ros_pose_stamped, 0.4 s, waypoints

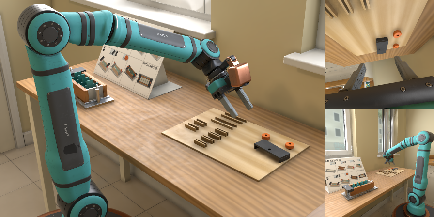R 585 -142 908, 21 -70 -68, 96 28 0, 70. Camera -245 -1209 1561, 41 80 -43, 88 -47 -3
pose: {position: {x: 0.5850, y: -0.1420, z: 0.9077}, orientation: {x: 0.551, y: 0.734, z: -0.238, w: 0.319}}
gripper: {position: 0.0702}

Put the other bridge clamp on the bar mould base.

pose: {position: {x: 0.6215, y: -0.2280, z: 0.8642}, orientation: {x: 0.604, y: 0.683, z: -0.272, w: 0.309}}
